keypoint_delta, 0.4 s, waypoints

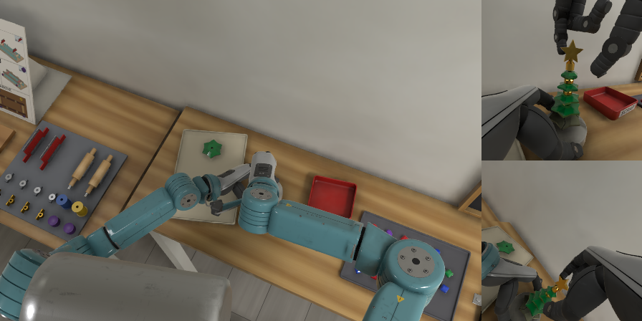R -18 997 452, 3 98 20, 15 -21 97, 29, tips 15 17 125, 14 78 125, 6 43 75. L -16 1120 462, 68 68 -27, -45 10 -89, 67, tips 17 -13 124, 23 -91 128, 6 -98 125. Base. Camera 2038, -6 89 44, 100 7 0

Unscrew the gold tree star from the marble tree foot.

R508500505501499501503502491t500500500i500499501m500500500 L500507501501504514488509487t496470493i497512501m500519499 B500500500
